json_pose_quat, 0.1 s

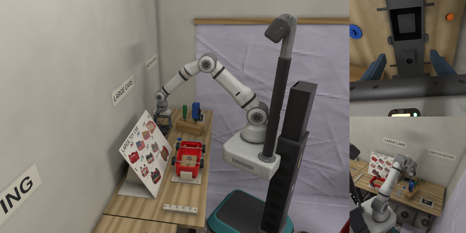R 612 212 71, 0 0 -100, 86 50 0, 84. Camera -390 1251 867, 58 -68 -45, -76 -64 -2
{"arm": {"position": [0.612, 0.212, 0.071], "rotation": [0.001, 0.498, 0.867, 0.001], "gripper": 0.084}}

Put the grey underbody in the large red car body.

{"arm": {"position": [0.614, 0.213, 0.058]}}
